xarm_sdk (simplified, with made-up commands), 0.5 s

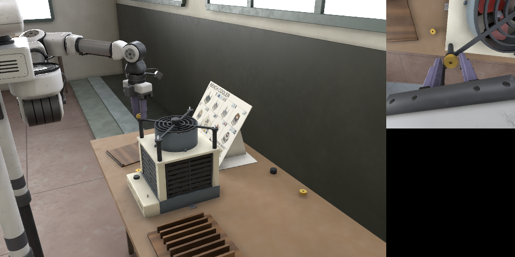R 555 134 291, 0 0 -100, 33 -94 0, 35. Base. Camera 248 -990 725, 38 83 -40, 90 -43 -2
arm.set_servo_cartesian([554.5, 134.0, 291.3, 179.9, 0.2, 19.4])
arm.set_gripper_position(268)
base.move(0.0, 0.0, 0.0)

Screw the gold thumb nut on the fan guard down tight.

arm.set_servo_cartesian([554.7, 133.5, 291.5, 180.0, 0.0, 85.0])
base.move(0.2, 0.2, 0.0)
